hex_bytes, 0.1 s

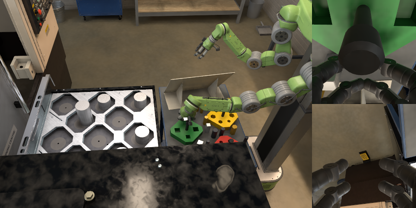R 327 1087 1507, -49 86 13, -27 0 -96, 41, tips 18 -28 146, 18 29 146, -18 28 146, -18 -28 146. L 211 1224 1024, -3 93 38, -100 0 -8, 19, tips 18 17 146, 18 -18 146, -18 -5 144, -18 6 143. Base. Camera 1302, 2 73 68, 100 -2 0

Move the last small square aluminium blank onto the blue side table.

800800800800800800AD48008008008008008008008008008008008007E68037BA800800800F6F80080080080080080080080F7FD8007F47FD800800800
